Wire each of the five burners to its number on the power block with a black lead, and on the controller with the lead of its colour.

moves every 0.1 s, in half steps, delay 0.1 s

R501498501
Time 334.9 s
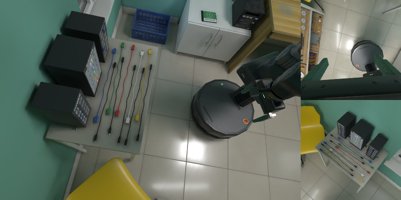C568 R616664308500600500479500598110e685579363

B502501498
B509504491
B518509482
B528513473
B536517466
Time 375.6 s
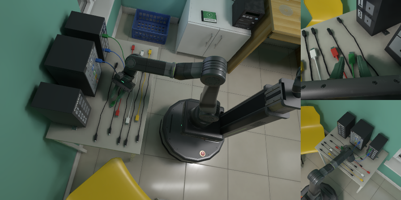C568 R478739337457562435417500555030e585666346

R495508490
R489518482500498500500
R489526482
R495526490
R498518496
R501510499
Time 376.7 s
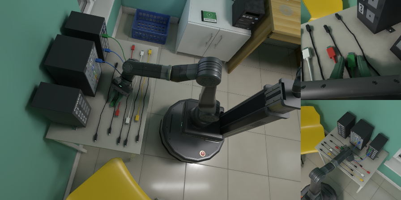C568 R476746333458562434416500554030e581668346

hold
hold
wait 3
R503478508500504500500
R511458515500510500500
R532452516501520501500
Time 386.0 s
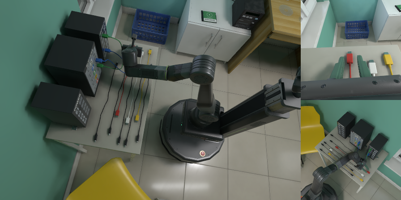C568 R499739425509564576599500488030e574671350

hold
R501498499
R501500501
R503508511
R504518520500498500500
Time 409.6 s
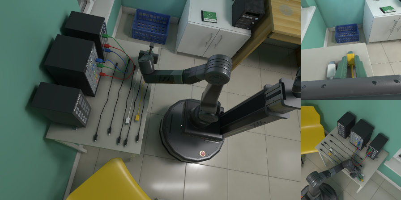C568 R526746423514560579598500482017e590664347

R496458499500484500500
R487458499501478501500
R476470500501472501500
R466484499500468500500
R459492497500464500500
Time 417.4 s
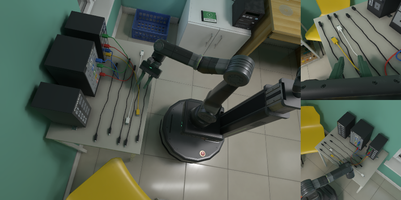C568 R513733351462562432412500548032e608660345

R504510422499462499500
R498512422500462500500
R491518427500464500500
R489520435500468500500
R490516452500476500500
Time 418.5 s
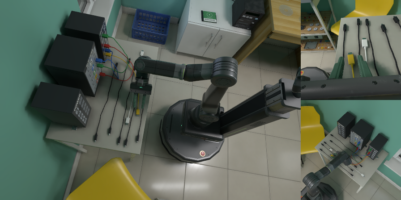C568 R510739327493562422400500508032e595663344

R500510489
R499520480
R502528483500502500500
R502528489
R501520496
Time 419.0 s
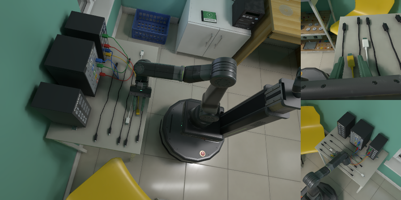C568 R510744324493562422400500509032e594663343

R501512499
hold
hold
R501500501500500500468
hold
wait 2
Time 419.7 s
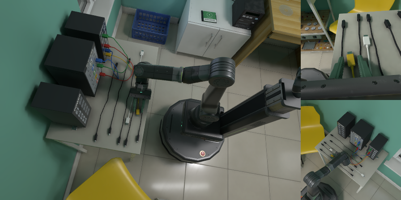C568 R510746324493562422400500509032e593663344

hold
R501500499
hold
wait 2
R502480507500506500500
R502460515500512500500
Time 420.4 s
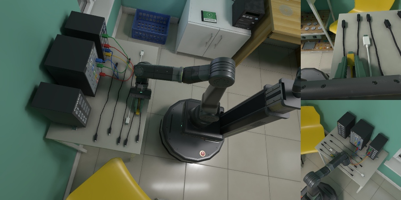C568 R510746324492562422401500510017e594663344

R497452524500522500500
R489456533500530500500
R483464539500534500500
R480470539500534500500
R479474540500536500500
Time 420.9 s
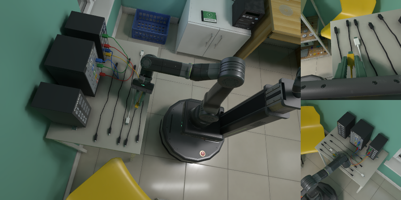C568 R508735332474562426406500534017e604660343

R479476540500536500500
R479476540501536501500
R478476539501536501500
R476478538499536501500
R472482537499536501500
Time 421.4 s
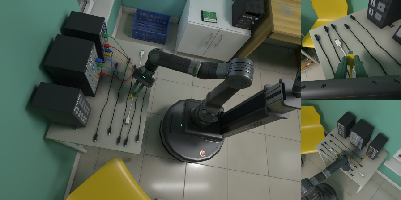C568 R501728343450562440423500564017e611659341

R467486535500536500500
R465488533500536500500
R459490530500536500500
R454494529501536501500
R449496526501536501500
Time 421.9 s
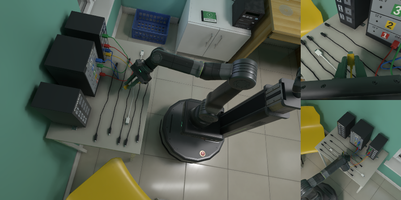C568 R491725352433562459448501586017e612659341

R447498525500536500500
R449500523500536500500
R449500523501536501500
R451498520501536501500
R454500517500536500500
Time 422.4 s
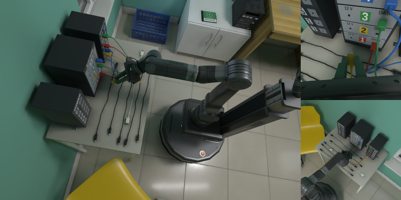C568 R477725359423562484480500598017e606660340

R457498515500536500500
R460498514501534501500
R467498518500528503500
R476500526499522501500
R489498539499514501500
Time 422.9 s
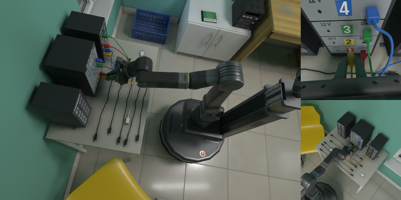C568 R466725364422562507509500600017e597662339

R497498541500506500500
R496498534
R490498523
R493500513
R499498504
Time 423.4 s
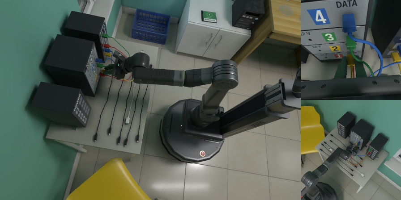C568 R463725372422562510514500599017e594663341

hold
hold
R493500502
R485500502
R480502504500500503500
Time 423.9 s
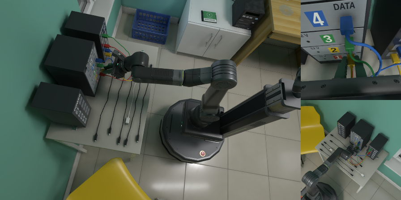C568 R462725373422562511514500599017e592663341

R480502504502500504500
R478502504502500504500
R475502504
R475502504
hold
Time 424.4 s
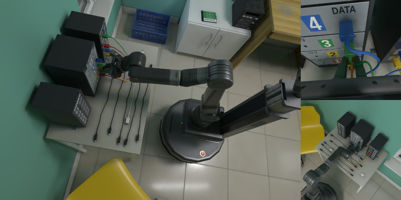C568 R459725373422562511514500599017e590664341

R480504504500500506500
hold
hold
R487500502500500503500
R494498500500500500500
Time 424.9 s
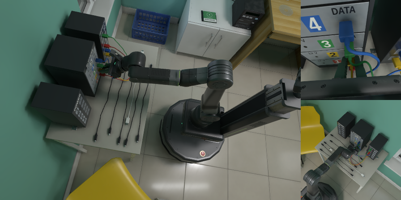C568 R459725373422561511514500599017e590664341

R500496500
R506494500
R506494500
hold
R506494500500500500500
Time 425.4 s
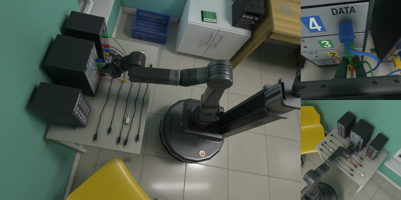C568 R459725373422562511514500599017e590664341

hold
hold
R503494500500500500510
R500496500500500500509
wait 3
R506498500
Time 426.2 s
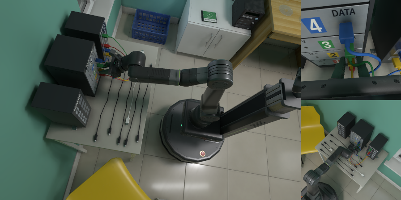C568 R459725373422562511514500599026e590664341

R525492496
R548484492500500500504
R570480489500502500500
R583480490500508500500
R583486490500520500500
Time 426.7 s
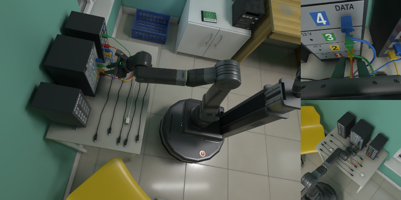C568 R471722371422562512516500599026e604660339

R575494490500532500500
R569498490500536500500
R568500492501536501500
R565500497501536501500
R562500503500536500500
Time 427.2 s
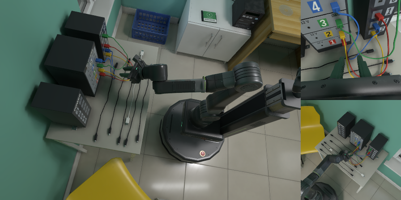C568 R490721369429561535544500590030e620659337

R556500513500536500500
R548500522500538500500
R541500532499538501500
R534502542500536500500
R528504555500536500500
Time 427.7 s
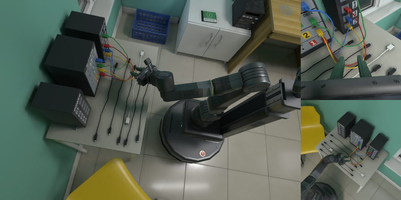C568 R504721375445561557572500570030e623659337

R522504561501536501500
R520502564501536501500
R518504566501536499500
R517510564501536499500
R515516560500536500500
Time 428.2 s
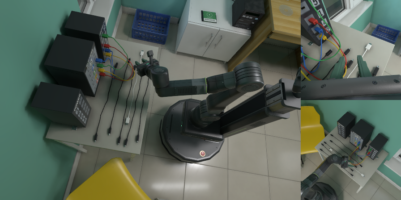C568 R510722392467561572591500542030e614659338

R514522556501538501500
R511528553501538501500
R508536551501536499500
R505542548501536499500
R503544544501534501500
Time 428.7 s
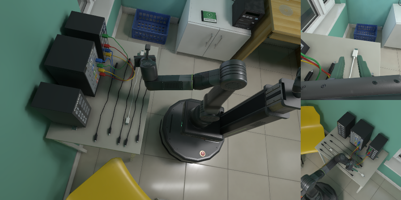C568 R513730407494560580600500508030e596662341

R503542538501532501500
R503532530500524500500
R501522520500516500500
hold
R501500501
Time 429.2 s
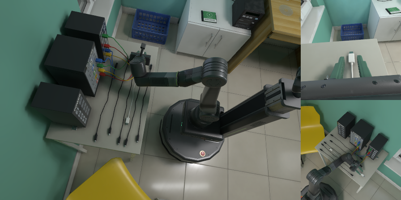C568 R513739415512560579599500485030e585666345

hold
hold
R503510511
R507520522
R506526520
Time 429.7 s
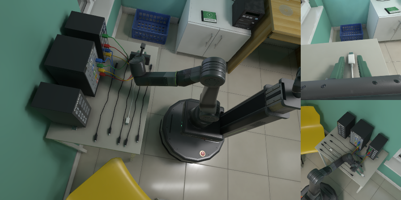C568 R513741418512560579599500485030e584666346

R505526510
R503520503
R501510501
hold
R501500499
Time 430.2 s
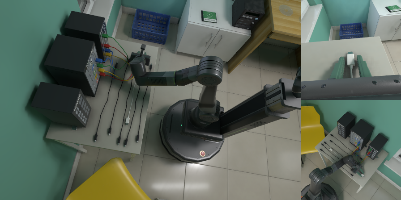C568 R514746419512560579599500485030e582667347

R501500499500500500470
hold
hold
hold
R501498499
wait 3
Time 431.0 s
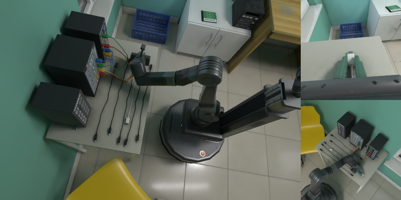C568 R514746419512560579599500485017e582667347

R500476500500494500500
R497454500500486500500
R492446500500476500500
R480450501501468501500
R475456501501464501500
R472462501500464500500
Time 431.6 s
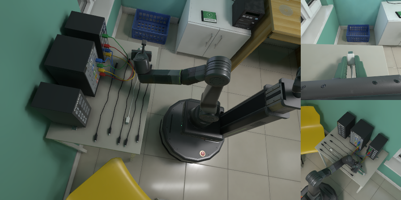C568 R510735419495559580600500506017e593663345

R469464501500464500500
R469464501500464500500
R470464500500464500500
R469464498500462500500
R469466498500462500500
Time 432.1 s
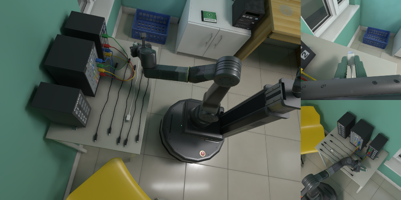C568 R502725419469560574592500539017e600661344

R470464500500464500500
R470464497500464500500
R470464497499464501500
R473464497499464501500
R473464497500464500500
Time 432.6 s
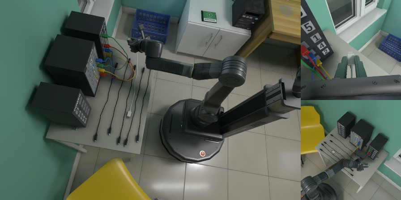C568 R493716419445560559573500568017e604661344

R473466497501464499500
R470468497500464500500
R469472496500462500500
R466476496500462500500
R462486494500464500500
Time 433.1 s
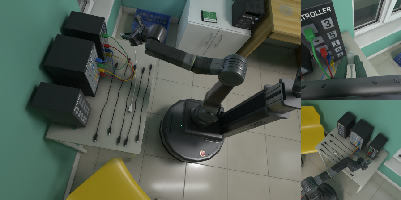C568 R485708419429560537546500589017e602661347

R456494495500464500500
R456496492500466500500
R461498486500470500500
R472498474501480501500
R483498462501490501500
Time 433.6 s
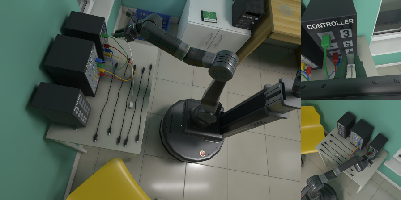C568 R473706416421560514518500598017e594664352

R488498454500496500500
R491498456
R487498467
R485498478
R488498489
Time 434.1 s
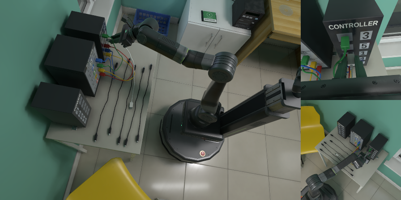C568 R469706406421560512515500599017e594663350

hold
hold
hold
hold
hold
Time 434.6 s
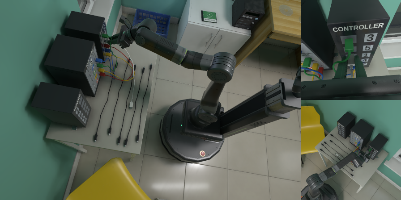C568 R468706406421560512515500599017e594664350

hold
R493498499
R486498501
R482502502501500501500
R482504502502500504500
R478506504
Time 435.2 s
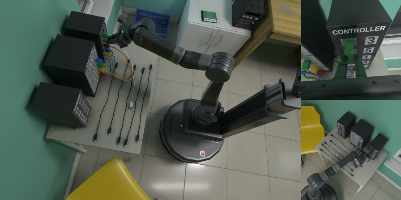C568 R466706406420559512515500599017e591664350

R473506503500500503500
R475506504
R482506502500500503500
hold
hold
R490504502500500500500
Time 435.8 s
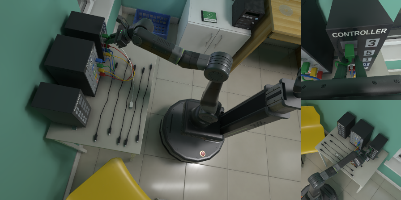C568 R464706406420559512515500599017e590665351

R497500500
R501498499500500500500
R507498498499500499500
hold
R507496498
